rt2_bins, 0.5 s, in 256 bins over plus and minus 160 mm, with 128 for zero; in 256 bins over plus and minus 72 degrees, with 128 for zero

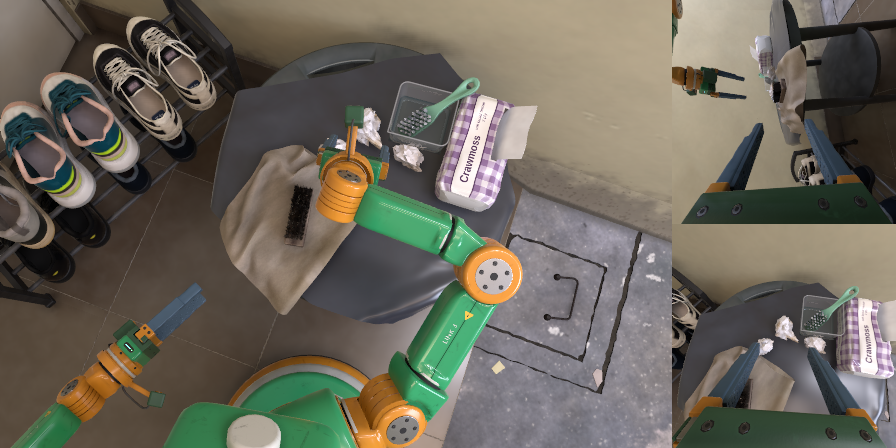R 442 -310 611, 47 -35 -81, -61 -79 -1, 70. L 349 28 507, 36 -92 -19, -8 17 -98, 60. Camera 165 -143 1475, 20 -9 -98, -42 -91 0

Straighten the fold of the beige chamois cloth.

0 121 115 137 127 127 134 30 128 128 128 128 128 128 64
